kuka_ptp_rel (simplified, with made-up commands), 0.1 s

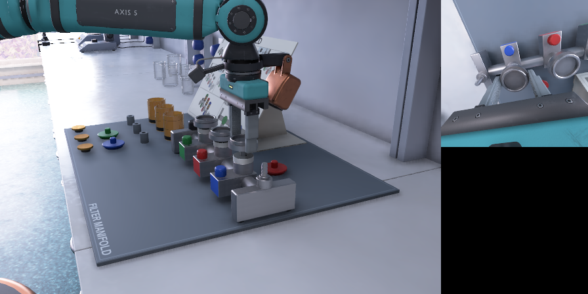R joints 27 14 80 0 86 -28, 726 -341 123, 0 0 -100, -2 100 0, 56. Base. Camera 410 -1029 391, 34 87 -35, 93 -37 -2

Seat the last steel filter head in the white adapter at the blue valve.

PTP_REL {A1 0.00, A2 0.00, A3 0.31, A4 0.00, A5 -0.31, A6 0.00}
GRIP(45.0)
